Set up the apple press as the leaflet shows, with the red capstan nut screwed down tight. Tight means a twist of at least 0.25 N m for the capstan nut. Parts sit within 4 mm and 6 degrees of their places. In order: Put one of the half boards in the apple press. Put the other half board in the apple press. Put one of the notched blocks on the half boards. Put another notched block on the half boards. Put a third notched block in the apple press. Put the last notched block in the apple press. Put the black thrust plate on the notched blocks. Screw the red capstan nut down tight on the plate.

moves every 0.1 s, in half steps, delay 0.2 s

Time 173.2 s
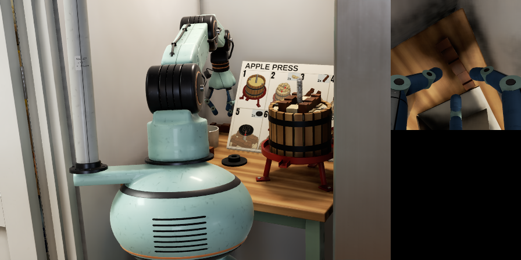C517 R515652804504600507600496507046t500469647i527516647m473516647e498569716

R502532501501498498500
R502546501
R500550500500498500500
R500542500502498501500
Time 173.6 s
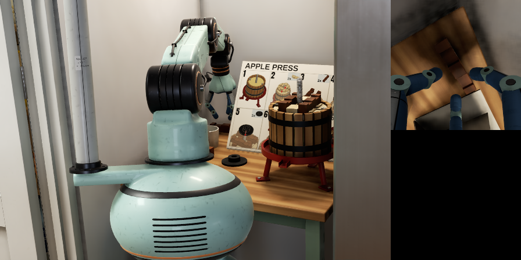C517 R515658804504600508600495508046t500469647i527516647m473516647e498572717

R500532500t500505500i496497500m505497499
R500518500i497498500m504498499
R500508500t500505499i494497499m507496498
R500502500t500505500i496498500m504498500
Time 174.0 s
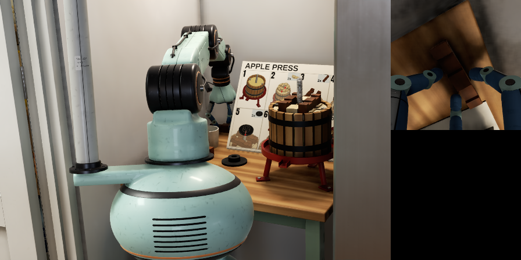C517 R515666804504600508599495509040t500473647i524514647m476514647e498576717

Rt500505500i492495500m507496500
Rt500502500i501500500m508496500
Rt500501499i496497498m503499499
Rt500504497i491495495m505499497
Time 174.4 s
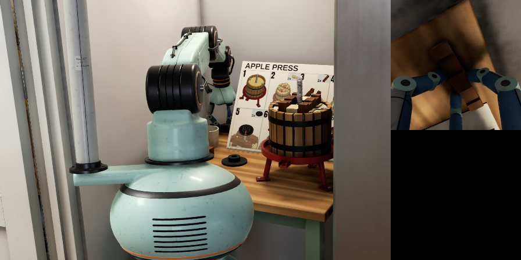C517 R515666804504600508599495509031t500477647i522513648m480510647e498576717

Rt500504498i491495496m503499497
Rt500506499i490495497m506498498
Rt500505499
hold
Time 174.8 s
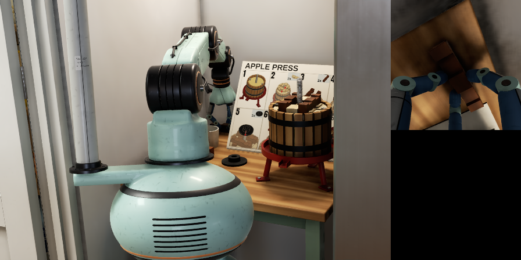C517 R515666804504600508599495509028t500479646i522513646m482508645e498576717

Ri491494496m505500498
R500496500
R500478500m505501498
R500454500
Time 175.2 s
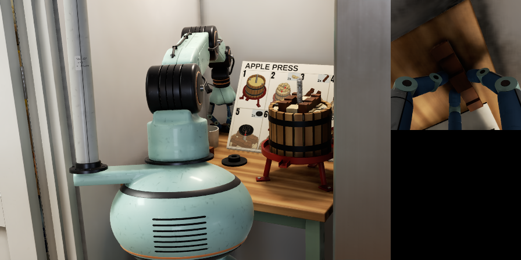C517 R515666804504600508599495509027t500480646i522513647m483508645e498576717

R499432497
R497418497
R493402492i491493496m505502499
R490388489497502501500
